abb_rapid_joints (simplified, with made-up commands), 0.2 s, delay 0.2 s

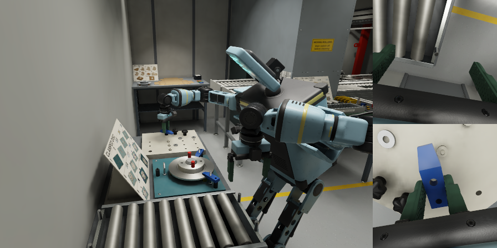R joints 110 80 -84 92 89 -92 65, 450 -541 69, 0 0 -100, 80 60 0, 28. L joints 151 55 -111 113 -68 91 -50, 438 279 199, 0 1 -100, -97 23 0, 110. Torso joints 428. Base. Camera 886 807 622, -37 -86 -34, -92 40 -1
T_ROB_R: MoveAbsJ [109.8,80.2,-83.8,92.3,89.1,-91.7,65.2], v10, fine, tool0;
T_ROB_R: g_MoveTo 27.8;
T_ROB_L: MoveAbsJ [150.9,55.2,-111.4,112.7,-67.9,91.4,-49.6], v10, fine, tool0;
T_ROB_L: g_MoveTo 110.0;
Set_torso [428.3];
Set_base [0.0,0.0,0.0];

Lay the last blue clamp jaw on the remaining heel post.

T_ROB_R: MoveAbsJ [115.4,72.4,-84.0,95.7,90.8,-96.9,68.1], v300, fine, tool0;
T_ROB_R: g_MoveTo 13.8;
T_ROB_L: MoveAbsJ [150.7,55.3,-111.5,112.7,-68.0,91.3,-49.6], v10, fine, tool0;
Set_base [0.0,-0.1,0.0];
